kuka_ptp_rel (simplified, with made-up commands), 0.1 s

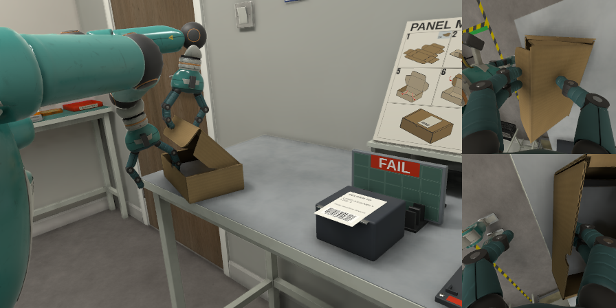R joints 111 3 -95 59 89 -72 97, 487 155 839, 20 -5 -98, 94 -28 21, 87, tips 0 -51 145, 12 53 146, -12 53 145. L joints 105 33 -77 42 -81 104 16, 587 147 962, -24 7 -97, 93 -27 -25, 54, tips 0 36 145, 12 -35 147, -12 -35 146. Torso joints 453. Base. Camera 28 -726 1192, 60 74 -31, 75 -65 -9

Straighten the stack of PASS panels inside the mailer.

R: PTP_REL {A1 -0.45, A2 -0.28, A3 0.20, A4 -0.89, A5 0.28, A6 0.05, A7 -0.79}
R: GRIP(73.0)
L: GRIP(53.5)
